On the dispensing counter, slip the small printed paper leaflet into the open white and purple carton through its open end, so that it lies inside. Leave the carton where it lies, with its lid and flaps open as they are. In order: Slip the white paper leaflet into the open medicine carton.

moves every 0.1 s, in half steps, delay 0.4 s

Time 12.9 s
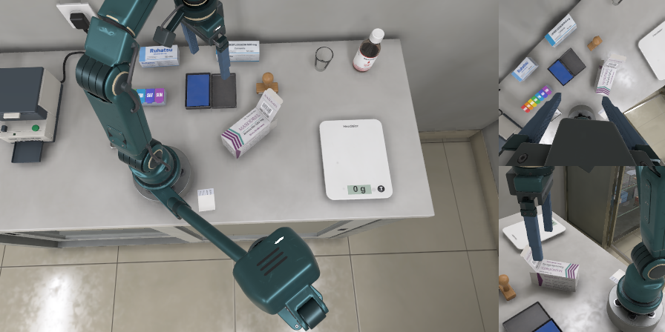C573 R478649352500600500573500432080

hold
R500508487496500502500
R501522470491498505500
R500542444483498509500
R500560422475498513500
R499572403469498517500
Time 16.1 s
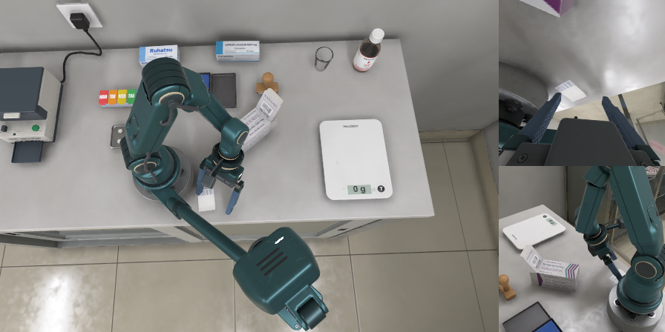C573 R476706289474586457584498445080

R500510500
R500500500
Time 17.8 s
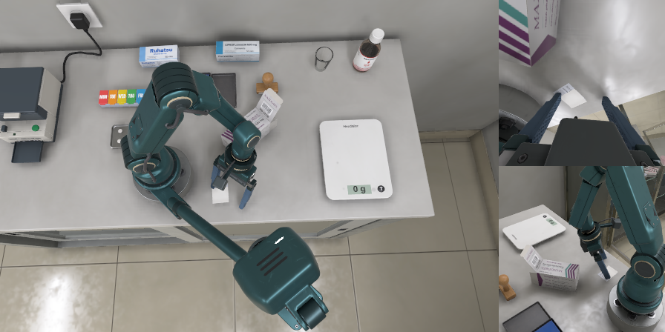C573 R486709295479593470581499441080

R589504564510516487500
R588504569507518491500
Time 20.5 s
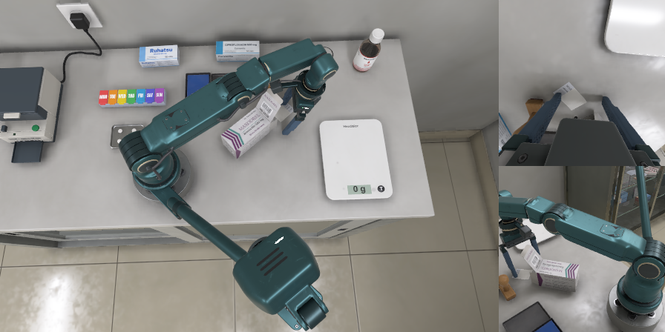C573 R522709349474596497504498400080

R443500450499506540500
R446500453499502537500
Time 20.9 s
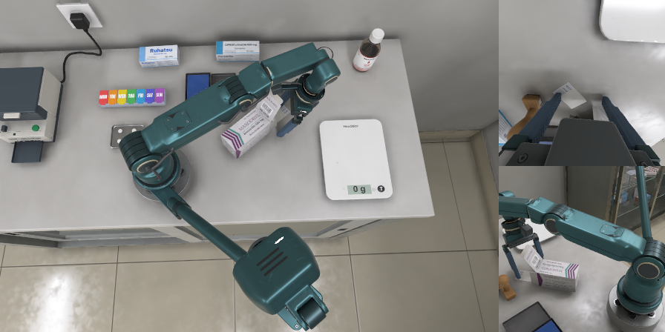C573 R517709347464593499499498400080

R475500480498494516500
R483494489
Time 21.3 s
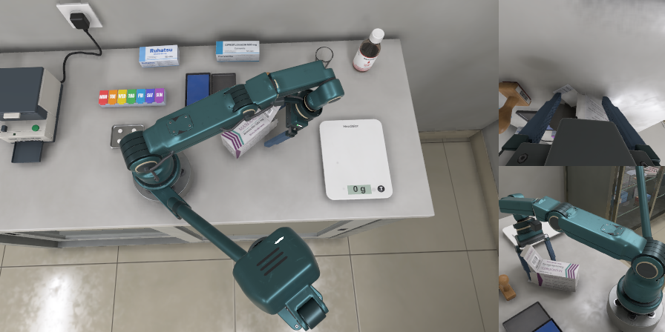C573 R509709339445584500498498400080

R477492484501500518500
R479502484499500517500
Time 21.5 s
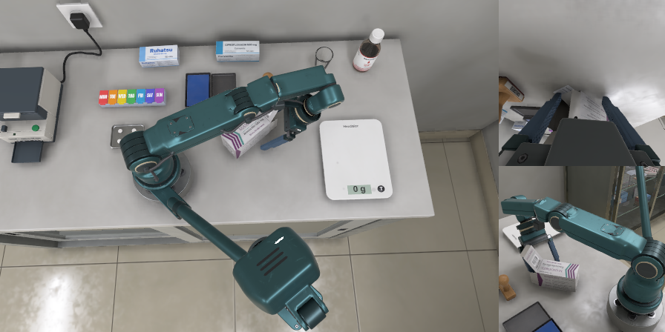C573 R507709337441581499500498400080

R486508489
R486508489500500510500
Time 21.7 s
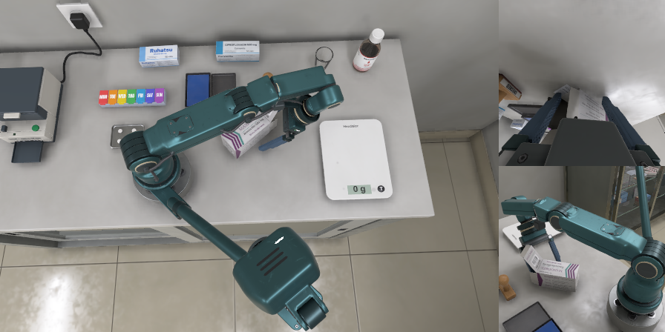C573 R505708337440580498500498400080

R485504486500500510500
R487498487
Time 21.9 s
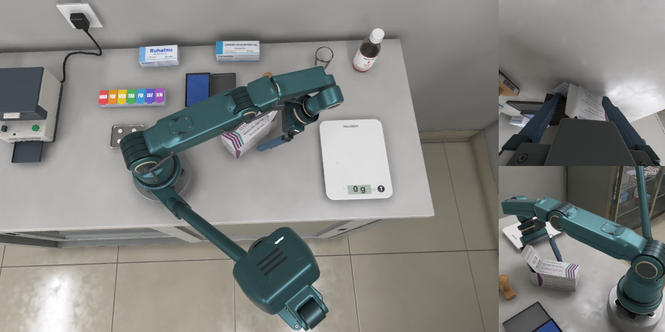C573 R504707336436577498501498400080

R493494492
R505494504498500496500
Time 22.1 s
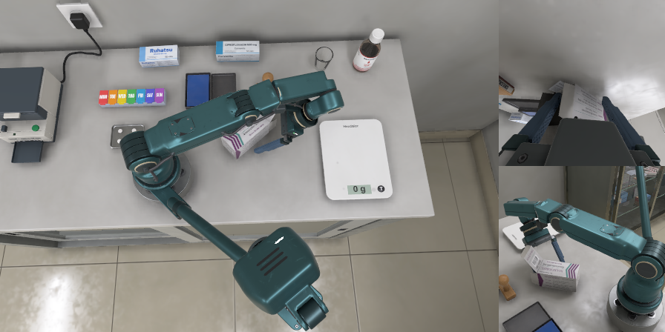C573 R502708335433574498501498400080

R513496513499500492500
R513502513
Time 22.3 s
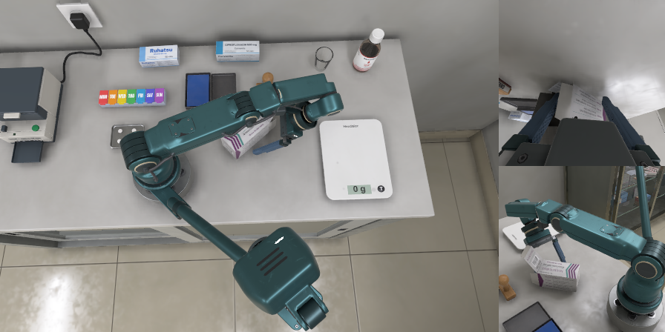C573 R501708334431572498501498400080

R506508505
R494508495500500503500
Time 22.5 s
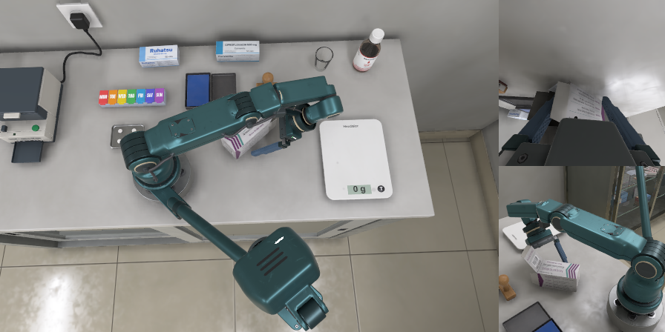C573 R500708333430571498501498400080

R486504489501500508500
R489498489
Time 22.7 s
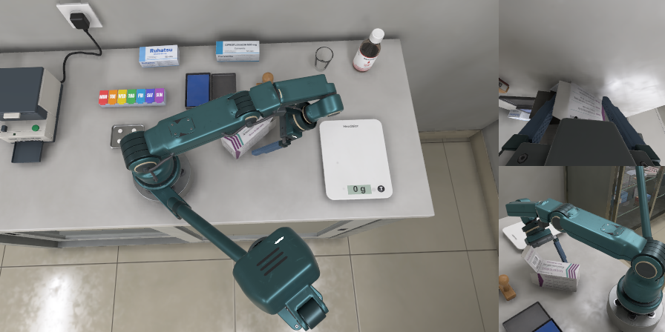C573 R501707334431573498501498400080

R495494494
R503494502500500497500
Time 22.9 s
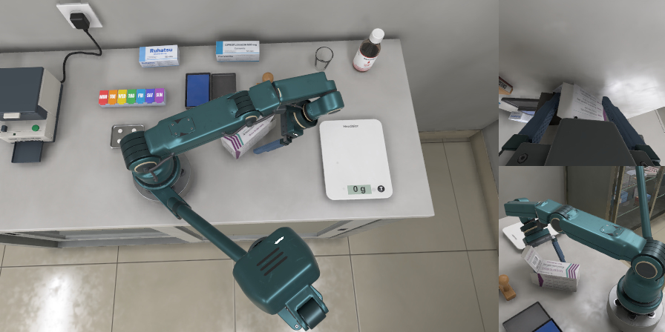C573 R502708335433574497501497400080

R511496511499500492500
R511502511
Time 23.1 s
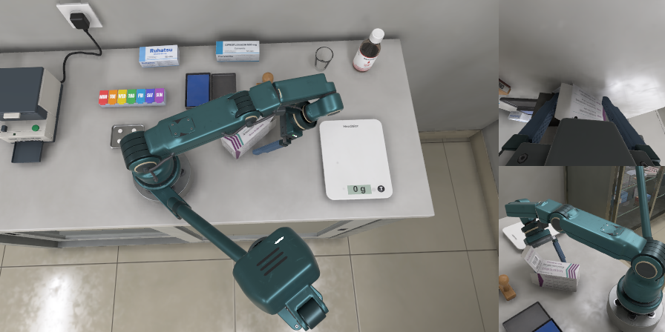C573 R501708334431573498501498400080

R508508506
R498510499499500502500
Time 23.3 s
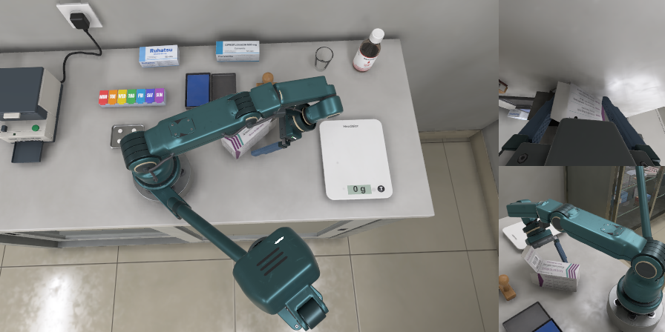C573 R500708333430571498501498400080

R492506494499500504500
R490502490501500506500
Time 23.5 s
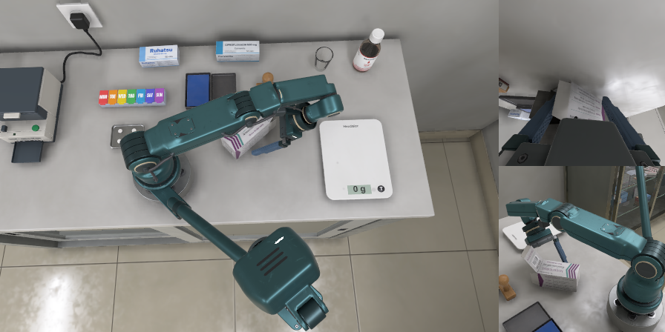C573 R501707334431573498501498400080

R490502490501500506500
R493502492499500504500
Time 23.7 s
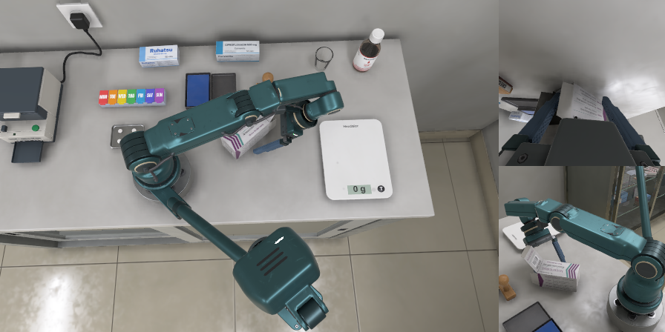C573 R502708334433574498501498400080

hold
hold
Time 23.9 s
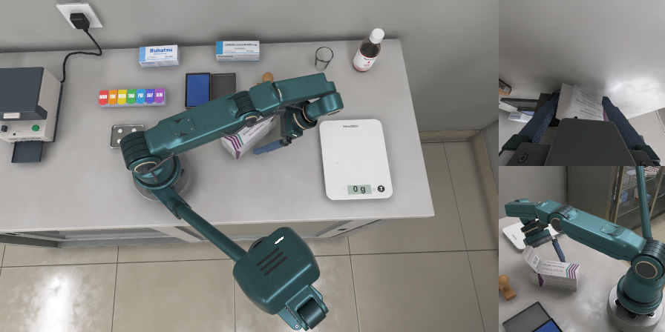C573 R502708334432573498501498400080

hold
R498498499
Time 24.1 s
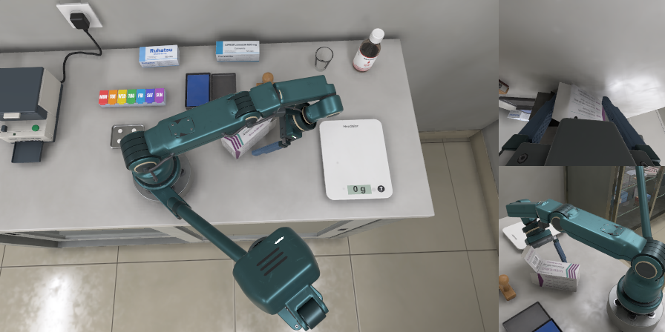C573 R501708333431572498501498400080

R500494500498502499500
R508492503499504494500
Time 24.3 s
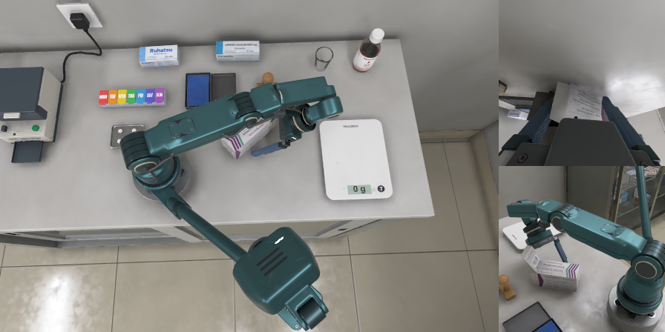C573 R500708333430571498501498400080

R517494511500504490500
R530496513501502483500
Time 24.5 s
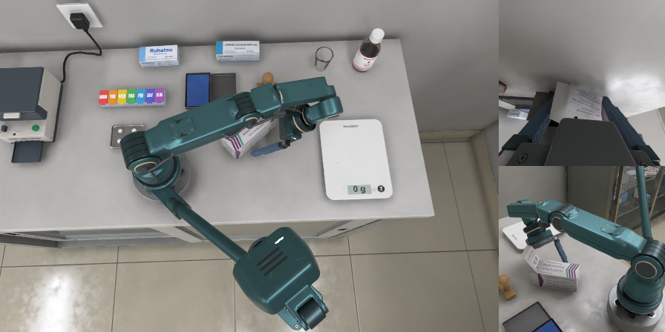C573 R500708333430571498501498400080

R540496514499500479500
R541488512494510478500
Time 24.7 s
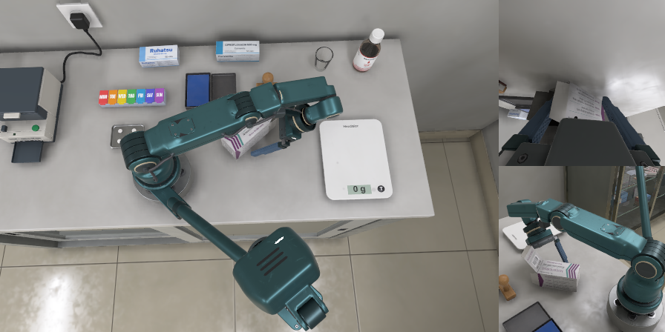C573 R500707333430571498500498400080

R540480511492522478500
R538474510488538480500
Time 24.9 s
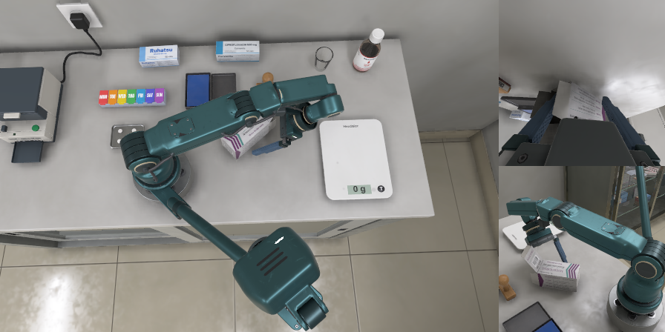C573 R502707334432574499499498400080

R539472508485548481500
R540474504484554482500
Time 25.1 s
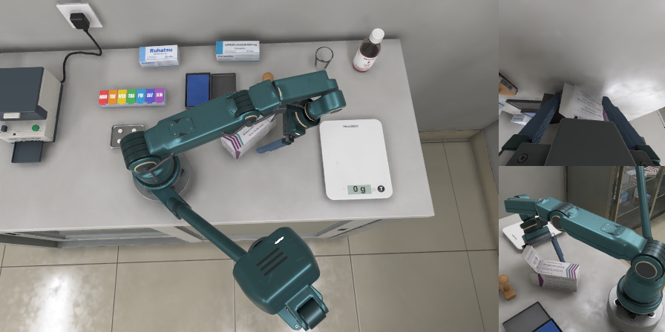C573 R505707335437578499499498400080

R541476499482556484500
R541480494481558485500
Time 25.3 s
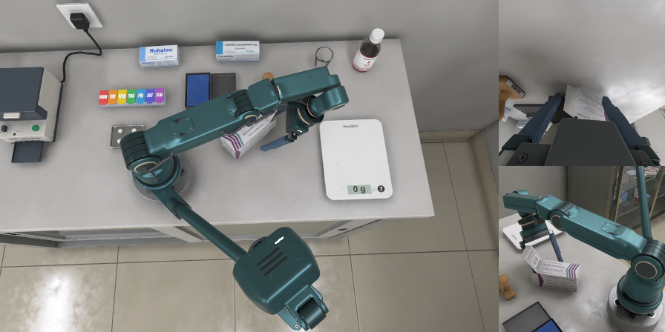C573 R508705336442581501492495400080

R539484490481560488500
R537486485480560490500
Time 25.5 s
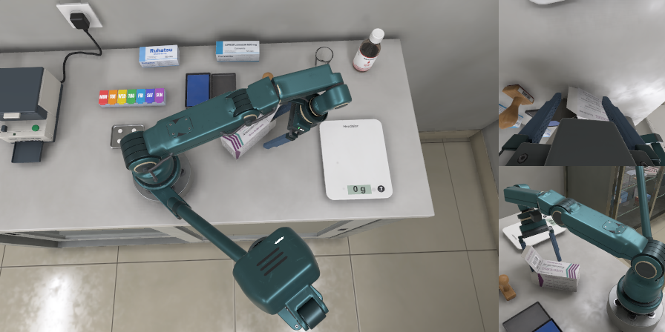C573 R512702336447585505477492403080

R534490486482560491500
R532490485482560494500
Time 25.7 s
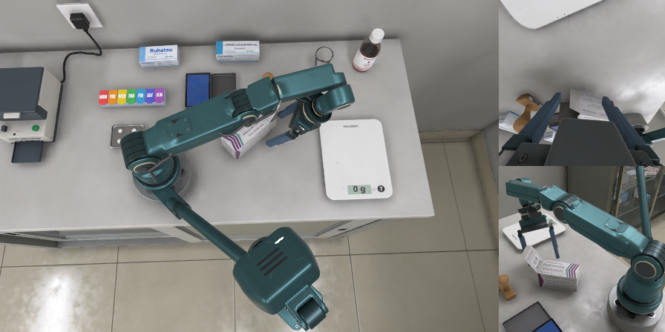C573 R515700336452587509461488409080

R530492488482562494500
R526494490484558495500
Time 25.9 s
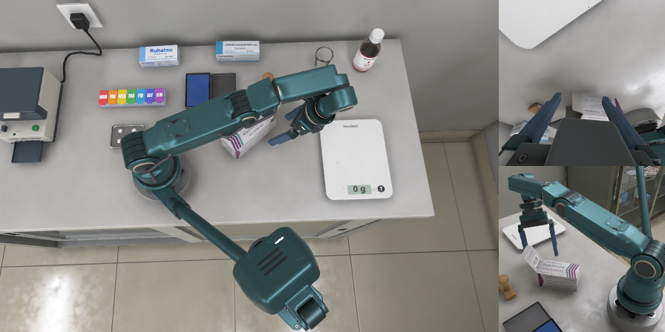C573 R518699335457590512446485417080

R521494493485554496500
R514496498490542500500
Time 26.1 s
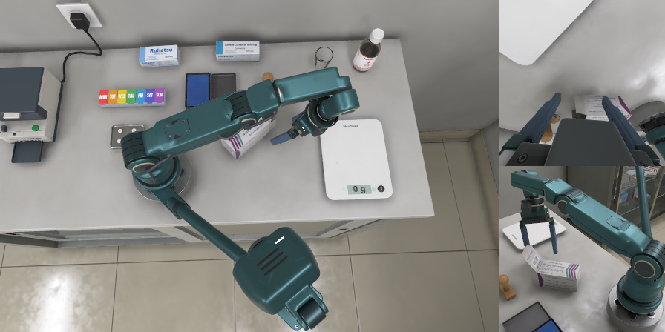C573 R521698334462591514432482429080

R510496500493532499500
R506498502
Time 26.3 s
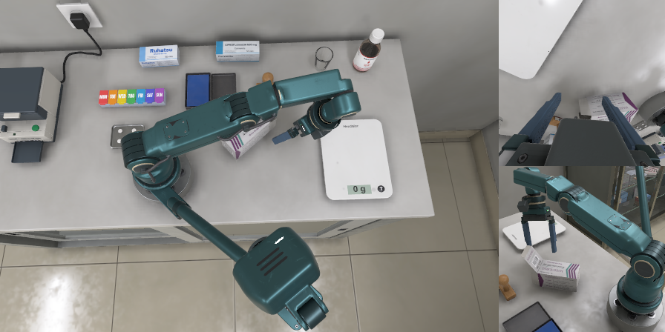C573 R524698333466593516420480443080

hold
hold
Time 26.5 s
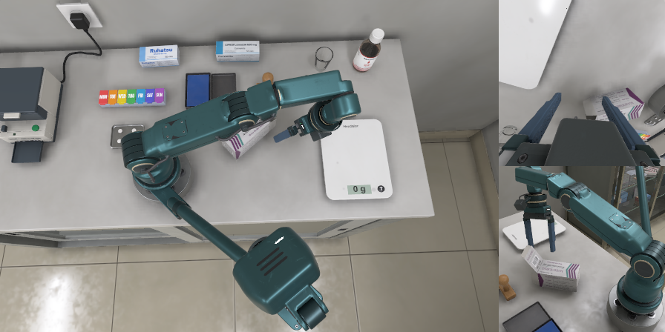C573 R525697332469594517412479457080

hold
R500500500500500500500
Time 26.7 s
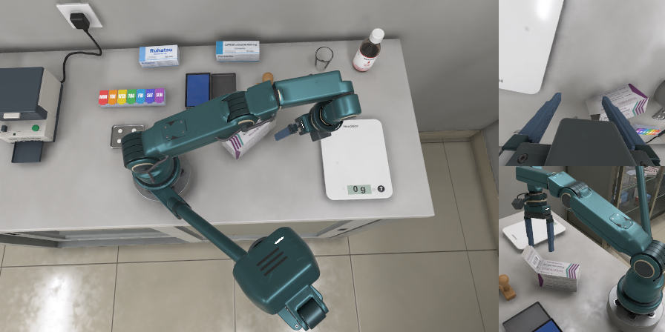C573 R526697333471594518409478465080

hold
hold
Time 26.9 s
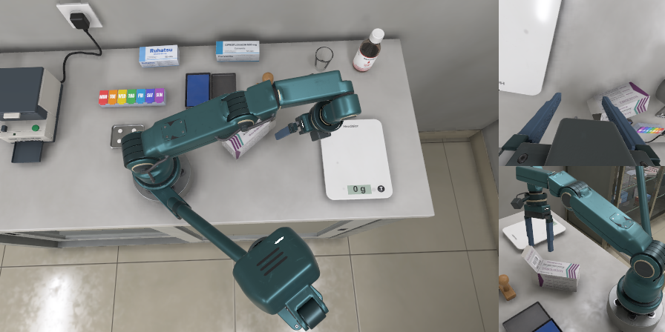C573 R526697333471594518408478467080

hold
hold
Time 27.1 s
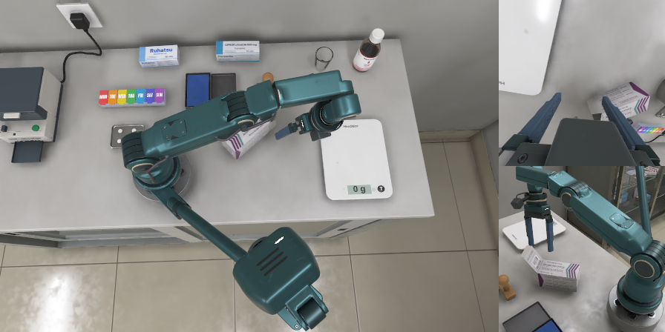C573 R526697333471594518408478467080

hold
hold
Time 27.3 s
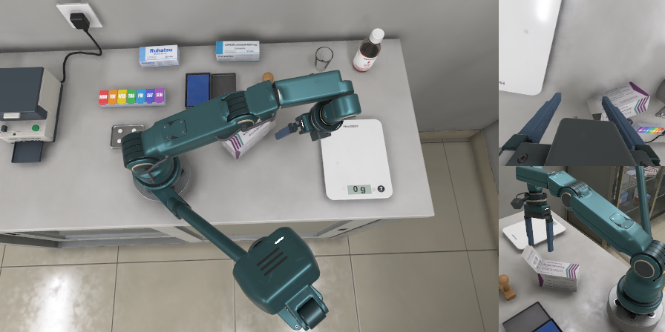C573 R526697333471594518408478467080

hold
hold
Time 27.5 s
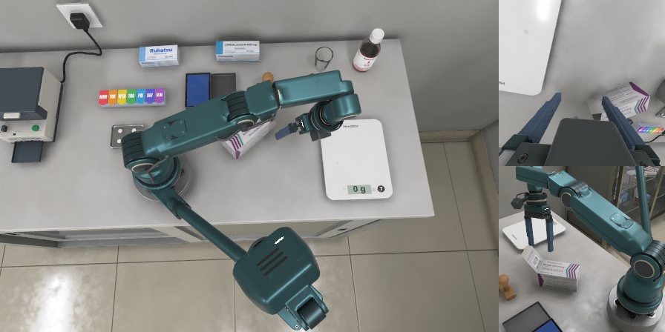C573 R526697333471594518408478467080

done
